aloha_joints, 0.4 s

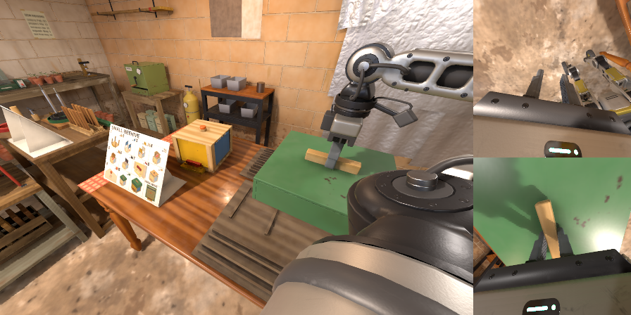R joints 69 131 -59 128 -70 92 -11, 172 -469 395, 0 0 -100, -21 98 0, 22. L joints 96 50 -92 112 -85 91 23, 409 190 328, 0 0 -100, -63 -77 0, 34. Torso joints 468. Base. Head -46 36. Camera 101 -63 646, 57 -58 -58, -72 -70 0
[1.680, 0.866, -1.612, 1.952, -1.489, 1.581, 0.398, 0.31, 1.199, 2.285, -1.034, 2.240, -1.227, 1.613, -0.188, 0.20, 0.468, 0.000, 0.000, 0.000, -0.800, 0.620]

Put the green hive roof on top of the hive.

[1.678, 0.866, -1.613, 1.947, -1.490, 1.579, 0.394, 0.31, 1.195, 2.279, -1.027, 2.237, -1.225, 1.616, -0.184, 0.00, 0.468, 0.010, 0.000, 0.006, -0.800, 0.620]
